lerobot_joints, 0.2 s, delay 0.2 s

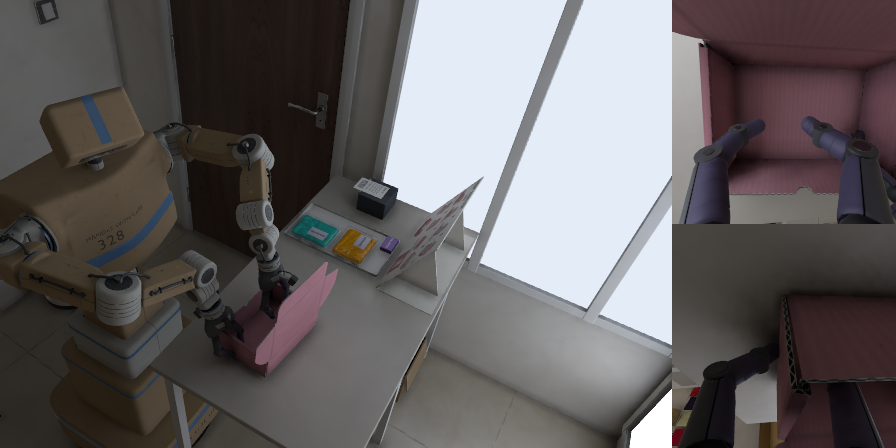R joints 93 -2 -103 80 -72 -19 88, 472 -38 20, 38 4 -92, 8 99 8, 2, tips 0 -10 143, 0 9 144. L joints 110 4 -114 73 -64 10 -110, 519 100 91, 25 -7 -97, -4 -100 6, 37, tips 0 26 146, 0 -28 147. Torso joints 422. Base. Camera 1019 -741 1297, -29 69 -66, 88 47 10
{"right_j1.pos": 93.3, "right_j2.pos": -2.1, "right_j3.pos": -103.1, "right_j4.pos": 80.5, "right_j5.pos": -71.8, "right_j6.pos": -19.3, "right_j7.pos": 87.8, "right_grip.pos": 2, "right_thumb_x.pos": 0.0, "right_thumb_y.pos": -9.9, "right_thumb_z.pos": 142.7, "right_index_x.pos": 0.0, "right_index_y.pos": 9.1, "right_index_z.pos": 143.7, "left_j1.pos": 109.5, "left_j2.pos": 4.1, "left_j3.pos": -114.3, "left_j4.pos": 73.2, "left_j5.pos": -63.6, "left_j6.pos": 10.2, "left_j7.pos": -110.2, "left_grip.pos": 30, "left_thumb_x.pos": 0.0, "left_thumb_y.pos": 26.3, "left_thumb_z.pos": 146.0, "left_index_x.pos": 0.0, "left_index_y.pos": -27.6, "left_index_z.pos": 146.7, "t1.pos": 421.9, "forward.pos": 0.0, "left.pos": 0.0, "turn_left.pos": 0.0}

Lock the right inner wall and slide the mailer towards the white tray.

{"right_j1.pos": 93.1, "right_j2.pos": -2.2, "right_j3.pos": -103.2, "right_j4.pos": 80.3, "right_j5.pos": -71.7, "right_j6.pos": -19.3, "right_j7.pos": 87.7, "right_grip.pos": 0, "right_thumb_x.pos": 0.0, "right_thumb_y.pos": 16.1, "right_thumb_z.pos": 126.4, "right_index_x.pos": 0.0, "right_index_y.pos": -24.2, "right_index_z.pos": 121.7, "left_j1.pos": 106.4, "left_j2.pos": 7.3, "left_j3.pos": -106.6, "left_j4.pos": 62.9, "left_j5.pos": -66.1, "left_j6.pos": 21.7, "left_j7.pos": -98.1, "left_grip.pos": 18, "left_thumb_x.pos": 0.0, "left_thumb_y.pos": 18.2, "left_thumb_z.pos": 146.0, "left_index_x.pos": 0.0, "left_index_y.pos": -19.9, "left_index_z.pos": 146.7, "t1.pos": 421.8, "forward.pos": 0.0, "left.pos": 0.0, "turn_left.pos": 0.0}
